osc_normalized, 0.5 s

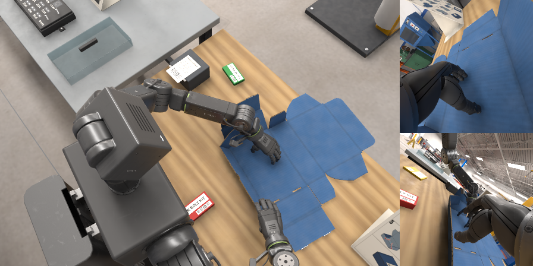R 335 -144 928, 17 47 -87, 30 81 50, 45, tips 13 11 104, 17 68 106, 3 68 105, -10 68 102, -23 70 92. L 491 37 815, 1 -1 -100, -46 89 -1, 68, tips 12 1 105, 18 -80 105, 3 -79 105, -10 -80 102, -23 -81 89. Base. Camera 84 -303 2034, 19 40 -90, 86 -51 -4

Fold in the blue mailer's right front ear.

[-0.003, -0.001, 0.001, 0.000, 0.000, 0.000, -0.10, 0.000, 0.000, 0.000, 0.000, 0.000, 0.000, 0.000, 0.000, 0.000, 0.000, 0.000, 0.000, 0.000, 0.000, 0.000, -0.003, -0.003, -0.027, 0.000, 0.000, 0.000, -0.71, 0.000, 0.000, 0.000, 0.000, 0.000, 0.000, 0.002, -0.006, -0.002, 0.000, 0.000, 0.000, 0.000, 0.000, 0.000, 0.000, 0.000, 0.000]
